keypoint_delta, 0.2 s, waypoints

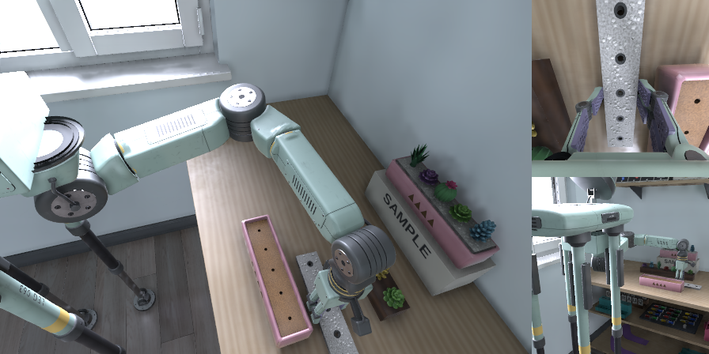R 160 638 195, 0 100 0, -97 0 -26, 54. Base. Camera 1423, 3 75 66, 100 -4 0

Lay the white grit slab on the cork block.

R500500500492500497507500501 B500500500
